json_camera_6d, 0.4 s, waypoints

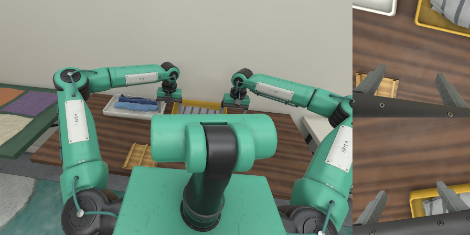R 267 0 894, -4 78 62, -99 -10 6, 90. L -34 -32 915, -2 78 62, 99 8 -7, 90. Base. Camera 698, 4 -78 -62
{"right": {"position": [0.267, 0.000, 0.894], "rotation": [-0.106, 0.613, -0.783, -0.993, -0.100, 0.057], "gripper": 0.090}, "left": {"position": [-0.034, -0.032, 0.915], "rotation": [0.110, -0.615, 0.781, 0.994, 0.085, -0.073], "gripper": 0.090}, "base": [0.000, 0.000, 0.000]}

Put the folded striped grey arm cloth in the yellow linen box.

{"right": {"position": [0.271, 0.040, 0.833], "rotation": [-0.132, 0.608, -0.783, -0.989, -0.135, 0.061], "gripper": 0.090}, "left": {"position": [-0.056, 0.007, 0.854], "rotation": [0.139, -0.612, 0.778, 0.990, 0.082, -0.113], "gripper": 0.090}, "base": [0.000, 0.000, 0.000]}
